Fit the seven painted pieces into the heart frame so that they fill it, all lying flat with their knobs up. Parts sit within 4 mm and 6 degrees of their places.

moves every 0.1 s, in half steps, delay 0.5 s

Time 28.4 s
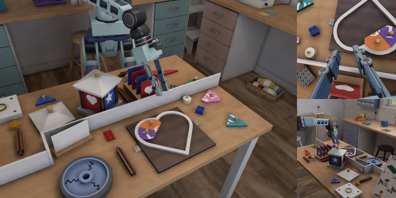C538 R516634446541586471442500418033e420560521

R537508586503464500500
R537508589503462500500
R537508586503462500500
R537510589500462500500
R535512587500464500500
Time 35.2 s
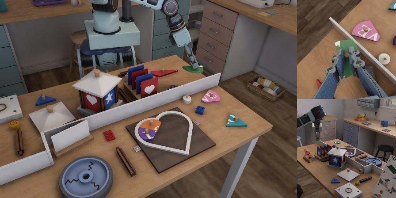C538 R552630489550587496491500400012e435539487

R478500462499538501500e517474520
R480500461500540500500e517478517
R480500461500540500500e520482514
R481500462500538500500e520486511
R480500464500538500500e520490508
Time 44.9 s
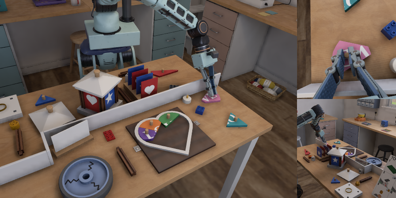C538 R575655472531587461422500437012e478547487

R429492418500506500500e436496488
R429498418e439498488
R428500419499504501500e442502491
R427500418499506501500e445506491
R428504419499506501500
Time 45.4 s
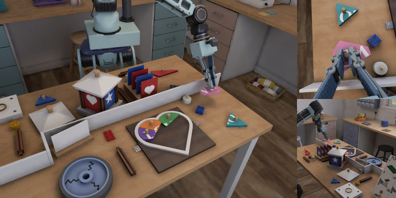C538 R566638462530587461420500439012e464539488

R428508419500506500500
R432524423
R442538433499504499500
R460548452497504500500
R481544479
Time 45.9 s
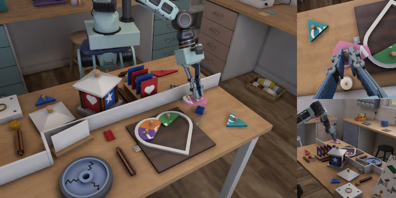C538 R548638440528587459418500443012e449540485

R493528493
hold
hold
hold
R501500501
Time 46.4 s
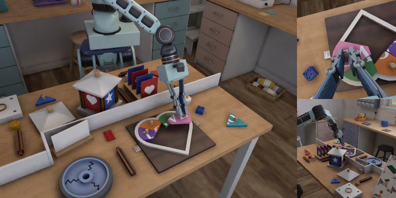C538 R533647423527587458416500446012e442546482

hold
R503504500500502500500
R504506501
R504506501
hold
R500506500
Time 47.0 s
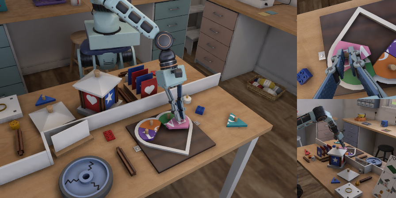C538 R533649423527586458416500446012e442547482

R500510500
R501512501
R503510503
R501508504
R500506503
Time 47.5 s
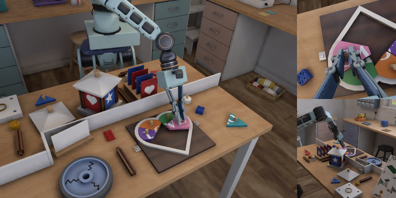C538 R534650423527586457415500447012e443547481

hold
hold
R501502501501500501516
Re497508497
hold
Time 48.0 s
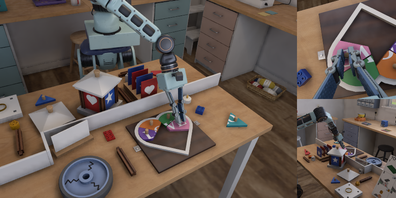C538 R534653423527586457415500447012e444548481

hold
hold
hold
R497488497500500500505
R493464496
R477444489500498500500
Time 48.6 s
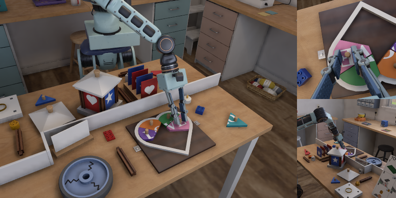C538 R534653423526587458415500447028e444549480

R454434478500496500500
R432436467500494500500
R419450463501492499500e422492517
R412464462501492499500e418504515
R403474462500494500500e421508518
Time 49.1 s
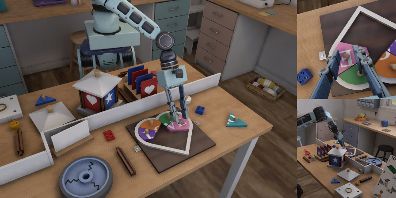C538 R532646422526587458416500446033e441546482

R402482469500494500500e424512521
R401486473500492500500e425516522
R396490475500492500500e425520525
R396494480500492500500e428522525
R394498486501492501500e430524529
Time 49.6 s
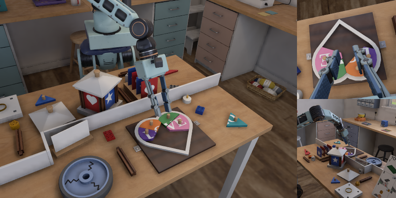C538 R510633412530587460419500441033e421543487

R392498490501492501500e431524534
R394498497500494500500e433526538
R395498507499494501500e436522543
R397498514500492500500
R397498520501492501500
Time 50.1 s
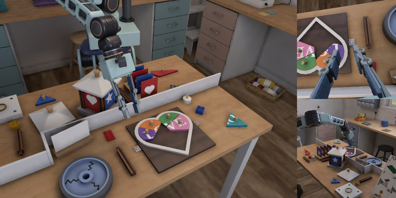C538 R482630406533587462424501435033e401548494

R397500526501494501500
R401500533500492500500
R400502542500492500500
R405500547501492501500
R409502554501494501500
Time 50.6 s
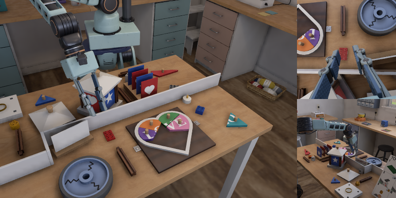C538 R453630408535587464428500430033e383555506

R412502556501492501500
R413502563501492499500
R418502568501492499500
R420502573503492500500
R428502575501492501500
